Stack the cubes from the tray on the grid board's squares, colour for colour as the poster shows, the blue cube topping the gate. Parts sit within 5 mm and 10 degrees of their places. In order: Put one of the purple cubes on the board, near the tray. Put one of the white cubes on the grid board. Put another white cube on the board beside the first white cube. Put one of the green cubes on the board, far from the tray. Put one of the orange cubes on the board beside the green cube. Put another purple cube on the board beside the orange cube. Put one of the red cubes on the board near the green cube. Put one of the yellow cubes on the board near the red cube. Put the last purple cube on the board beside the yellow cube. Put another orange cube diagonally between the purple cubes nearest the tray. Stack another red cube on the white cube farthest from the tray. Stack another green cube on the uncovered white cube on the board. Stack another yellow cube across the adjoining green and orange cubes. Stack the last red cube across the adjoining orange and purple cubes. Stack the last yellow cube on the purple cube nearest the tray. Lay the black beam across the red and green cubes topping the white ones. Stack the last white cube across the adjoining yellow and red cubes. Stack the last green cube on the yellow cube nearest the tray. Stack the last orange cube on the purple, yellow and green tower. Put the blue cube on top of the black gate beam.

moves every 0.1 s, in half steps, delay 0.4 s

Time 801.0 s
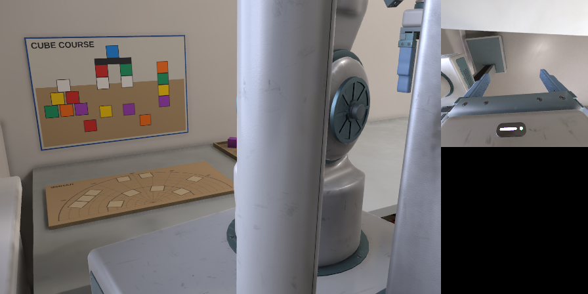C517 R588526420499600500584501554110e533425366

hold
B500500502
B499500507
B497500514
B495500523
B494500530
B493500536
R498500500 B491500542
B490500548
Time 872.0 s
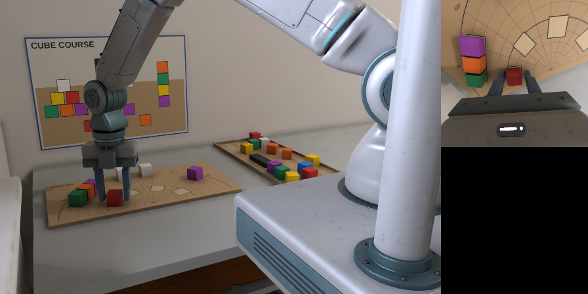C517 R439591451500600500600500504044e492466421

R587480523
R599498527
R602504529
R601506527500502498500
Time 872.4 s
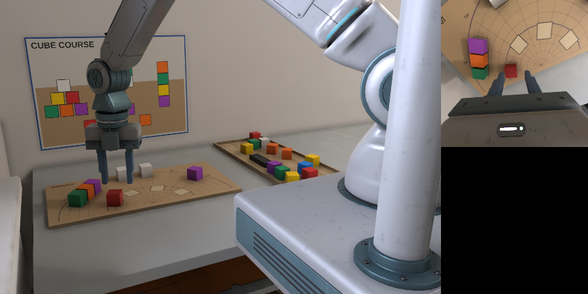C517 R444579453500600501600500504044e500457420

R601506527
R602508529
R602508529
R599506527500502500500
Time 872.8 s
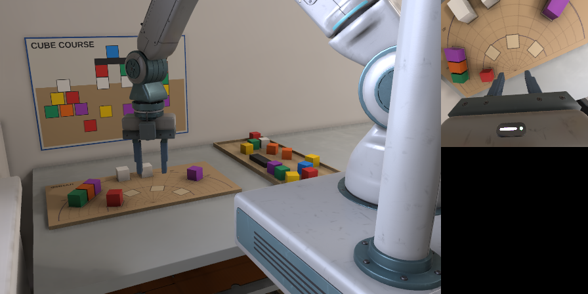C517 R465578458500600500600500504044e510450424

R599506527
R602506529
R602506529
R601506527
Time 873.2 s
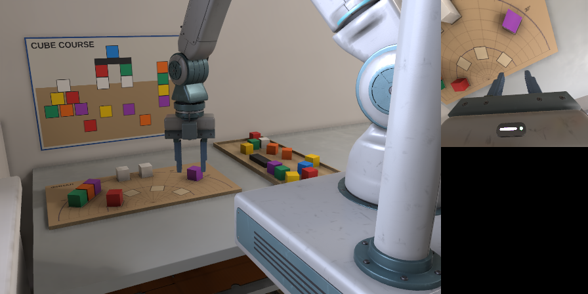C517 R487580464500600500600500503044e520446429

R601506527500502498500
R601506527
R599506527
R595506528
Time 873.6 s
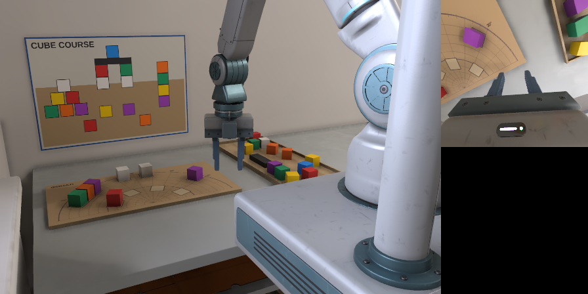C517 R508581470500600500600500502044e532444435

R589508525e561504525
R569508518
R549508513
R523506507
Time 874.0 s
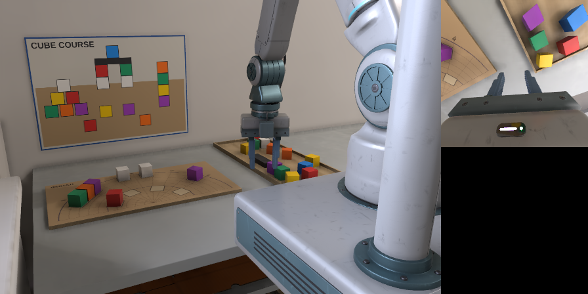C517 R530582475500600500600500502044e544443440

R507502503500502500500
hold
hold
R500516500
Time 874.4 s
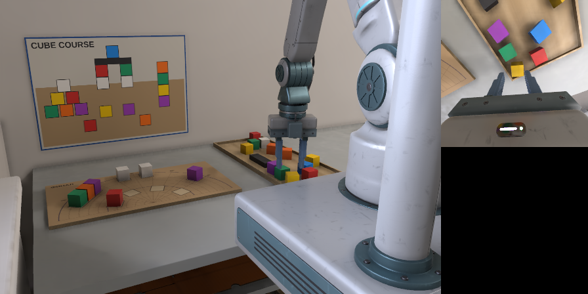C517 R543584479500600500600500502044e552444444

R500532500
R500534500
R500524500
R500518500
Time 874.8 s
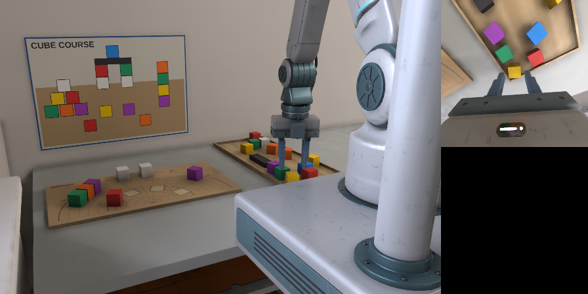C517 R543584479500600500600500501044e552445445

R500514500
R500508500
hold
hold
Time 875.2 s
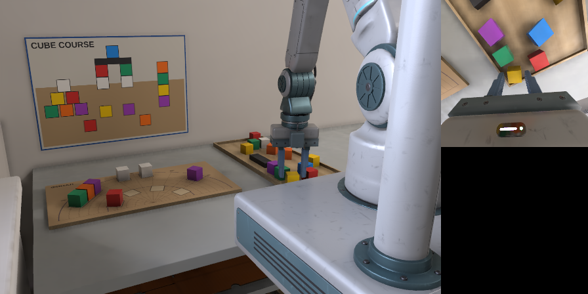C517 R543590479500600500600500501044e550449449

R500500500500500500460
R500500500500500500460
R502500500500500500460
R500500500500500500490
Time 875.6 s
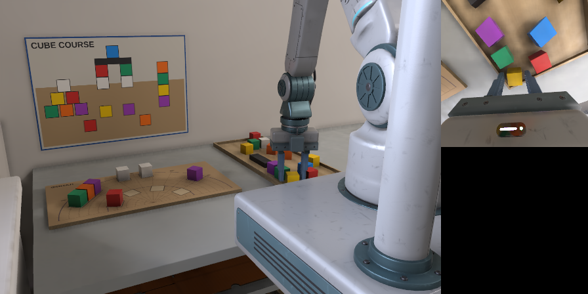C517 R543592479500600500600500501044e550450450

R500496500500500500490
R500478500500500500490
R500454498
R490432498500496500500
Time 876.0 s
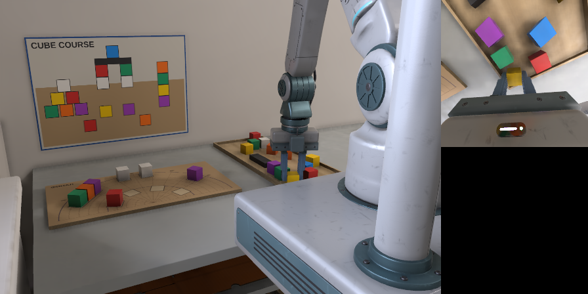C517 R543592479500600500600500501029e550450450

R473424496500490500500
R440448491500484500500
R409478488500478500500
R393500486500474498500
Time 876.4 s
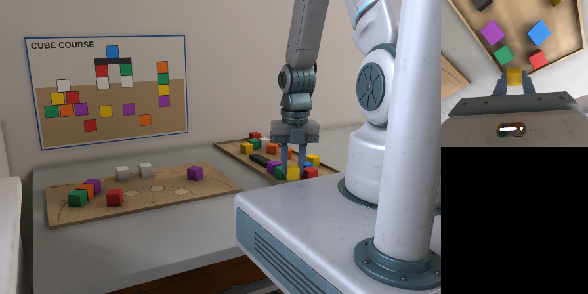C517 R542583479500600500600500502029e552444443

R391510486500474500500
R391512486500476502500
R393512486500476502500
R392512484500474500500
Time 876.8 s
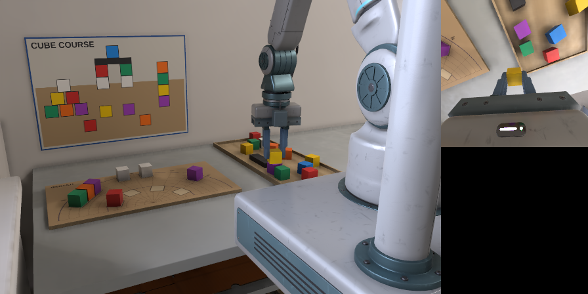C517 R525576477501600500599499517029e544441437

R392512484500474500500
R392512484500476500500
R392512484500476500500
R390512484500474500500
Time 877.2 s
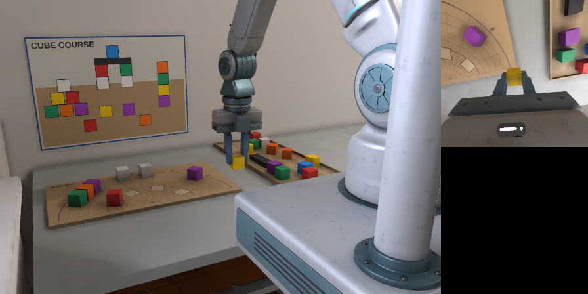C517 R502579474500600500594500535029e532445437

R391512486500474502500
R393512486500476502500
R395512486500476500500
R399512485500476500500
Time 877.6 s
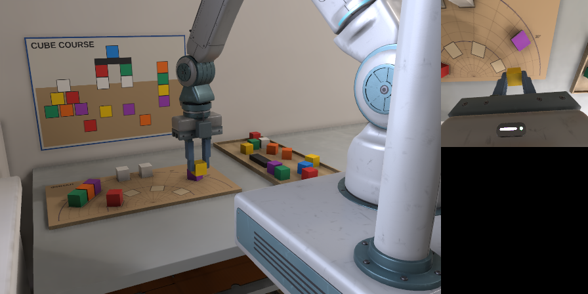C517 R479582471501600500585499552029e519452437

R407512486500478502500
R427512489500482502500
R448510494500488500500
R473506498500494500500
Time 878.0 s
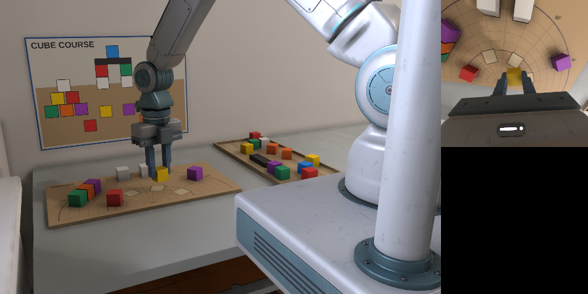C517 R456585468501600500575500567029e507461437

hold
hold
hold
R500514500
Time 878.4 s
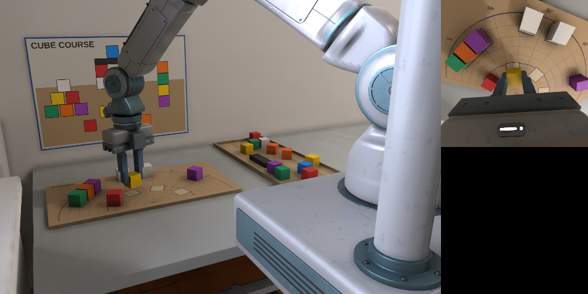C517 R444587466501600500568500574029e501467437

R500526500
R500526500
R500516500
hold
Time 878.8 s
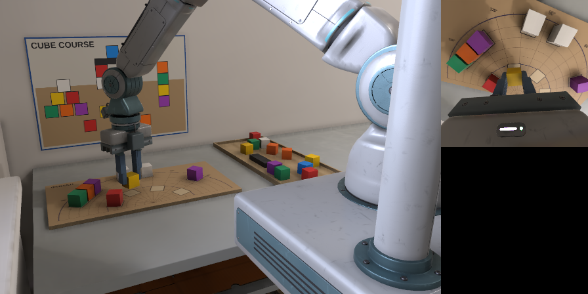C517 R444588466500600500568500574029e501468437

hold
R500502500500500500512
hold
hold
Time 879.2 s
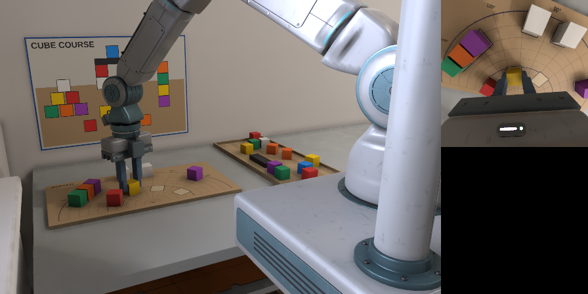C517 R444592466500600500568500574029e500470438

hold
R500488500
R500468500
R511448504
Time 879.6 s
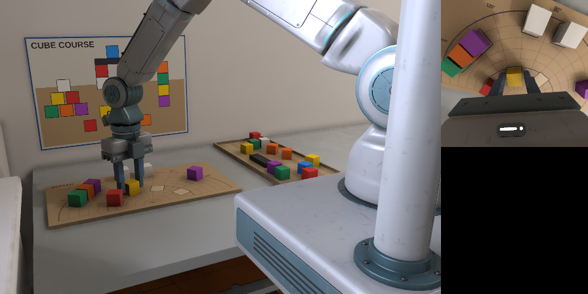C517 R444592466500600500568500574041e500470438

R526434508500502500500
R549442519500506500500
R575466529500508500500
R593490536500508500500
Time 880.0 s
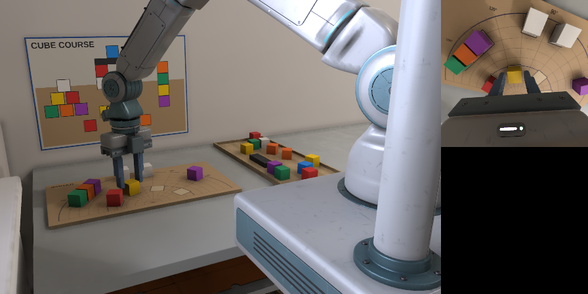C517 R445586466500600500568500574041e502466437

R599500537500508500500e556474522
R599504537500508498500e554478524
R599504539500508498500
R599506537500508500500
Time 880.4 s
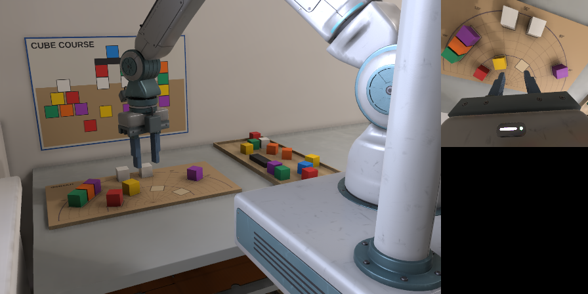C517 R459578472500600500571500570041e512457437

R599506537500508500500
R599504537500508500500
R599504539500508500500
R599504537500510500500
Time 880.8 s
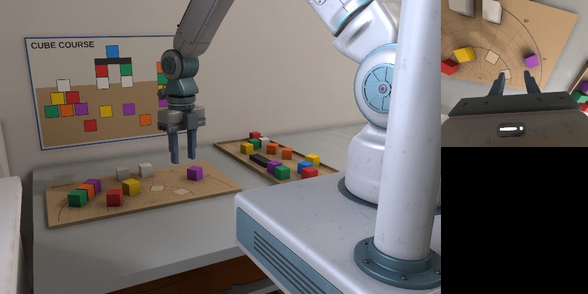C517 R480579480500600500575500566041e524452442

R599504537500510498500
R599504537500508498500
R599504537500508500500
R597506536500508500500
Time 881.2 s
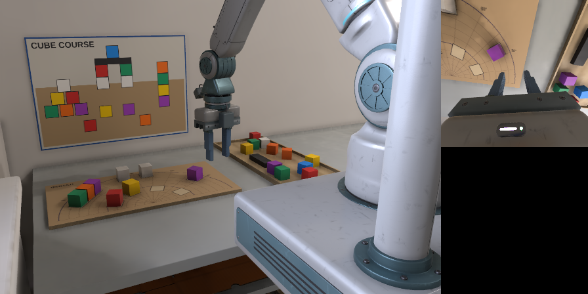C517 R502579488499600500580500561041e536450446

R590510535500508500500
R573514529500506500500
R554518522500504498500
R530516512
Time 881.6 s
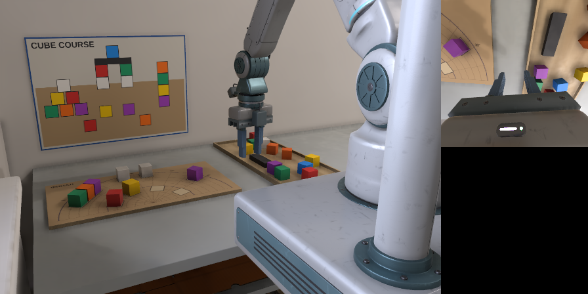C517 R523580495500600500583500556041e547450449

R513508504502502500500
hold
hold
R498500500
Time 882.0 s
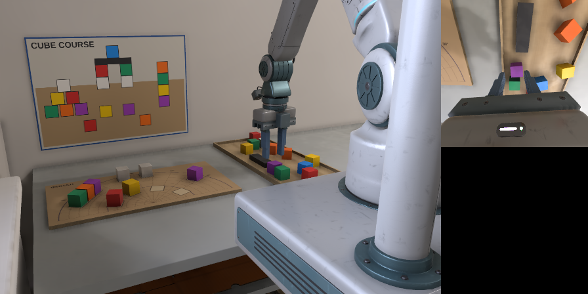C517 R535584500500600500585500553041e553452453

hold
R500502500
R500516500
R498532500498502500500
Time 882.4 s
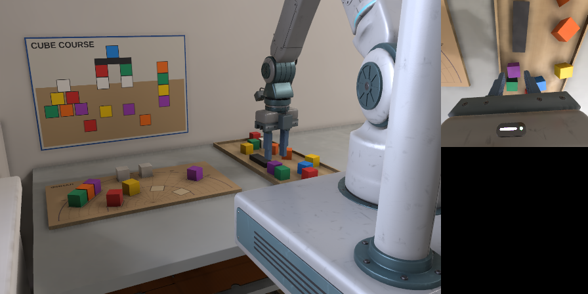C517 R535584500500600501585500552041e553452453

R498536500
R500532500500500500500
R500524500
R500516500
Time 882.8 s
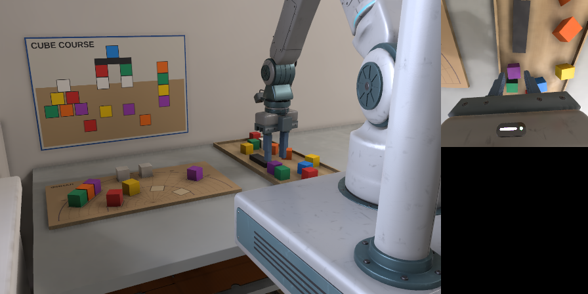C517 R535587500500600500586500552041e553454455

hold
hold
R500500500
hold
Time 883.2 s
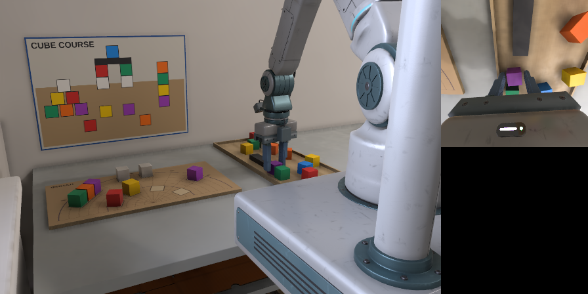C517 R535593500500600500586500552041e551458458

R500500500500500500460
hold
hold
hold
R500496500
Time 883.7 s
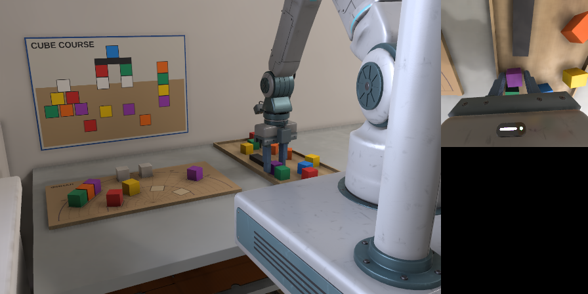C517 R535593500500600500586500552040e551458458

R500480500
R498460498
R481446493500506500500
R457442486500510500500
R431458474500514500500
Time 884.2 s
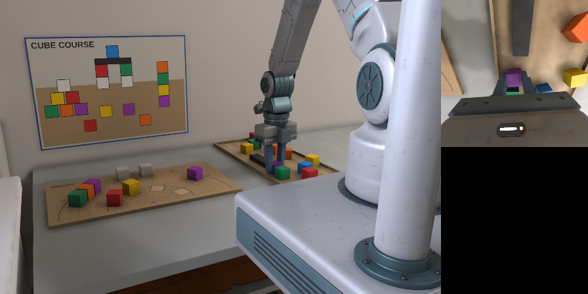C517 R535593500500600500586500552029e552457457

R414480467500516500500
R406494466500516500500
R404498466500516500500
R403498464498516500500
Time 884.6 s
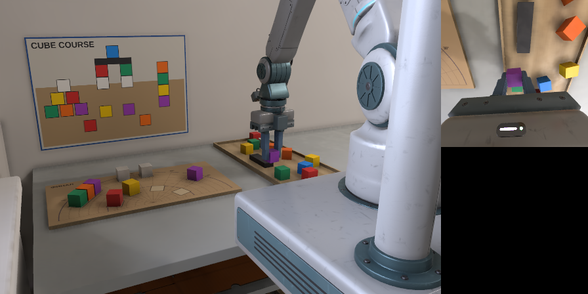C517 R529581498500600500588500547029e548450450

R403498464498516502500
R404498466500516502500
R405500464500516500500
R405498464500516500500
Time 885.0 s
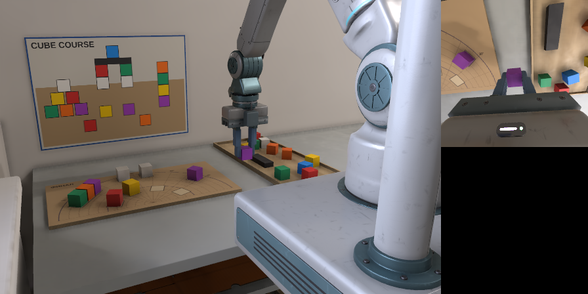C517 R509580491501600500593499536029e534450445

R406498466500518502500
R405500464500518502500
R406504466500516500500
R412516469500514500500
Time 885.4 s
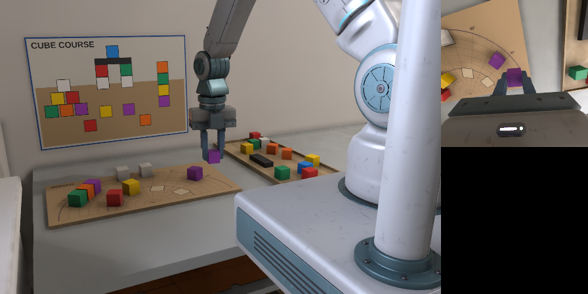C517 R488580483501600500597500525029e522452440

R425528471500514500500
R451536481500512502500
R476534491500508502500
R494522499
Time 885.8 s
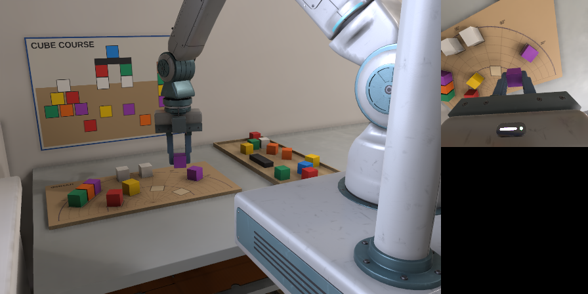C517 R468580476500600500599500512029e510457435

R500508500
hold
hold
R502514500
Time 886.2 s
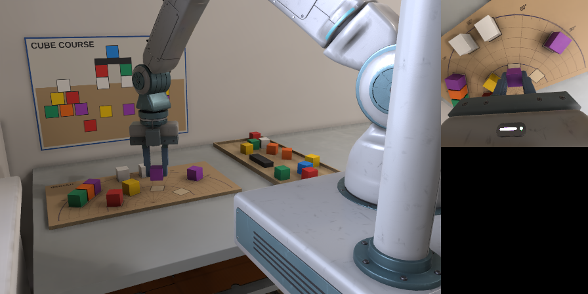C517 R459587473500600500600500504029e503463434

R502526500
R500524502
R500514502
R500506500
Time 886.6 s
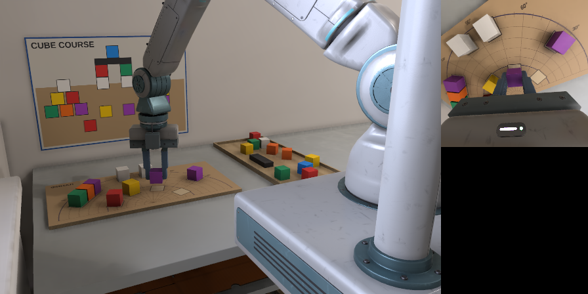C517 R459589473500600500600500504029e503463435

hold
hold
R500502500500500500515
hold
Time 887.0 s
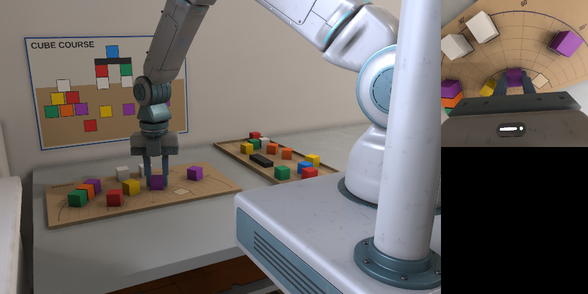C517 R459592473500600500600500504029e502466436

hold
hold
R500488500e509494503
R500468500
R509448505500502500500
